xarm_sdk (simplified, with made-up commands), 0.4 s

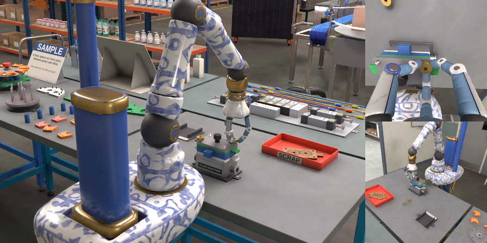R 431 -21 133, 1 0 -100, -46 -89 0, 19, tips 0 -18 146, 15 9 146, -15 9 145. Base. Camera -877 -813 784, 73 57 -36, 62 -79 1
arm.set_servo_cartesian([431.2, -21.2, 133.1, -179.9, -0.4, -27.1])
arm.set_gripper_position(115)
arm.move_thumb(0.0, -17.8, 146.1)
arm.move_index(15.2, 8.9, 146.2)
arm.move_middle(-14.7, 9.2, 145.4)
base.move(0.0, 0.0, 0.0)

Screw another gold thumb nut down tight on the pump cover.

arm.set_servo_cartesian([431.2, -21.2, 132.7, -179.8, -0.3, -43.3])
arm.set_gripper_position(129)
arm.move_thumb(0.0, -19.0, 146.2)
arm.move_index(16.4, 10.1, 146.3)
arm.move_middle(-16.2, 10.2, 145.6)
base.move(-0.1, 0.1, 0.0)
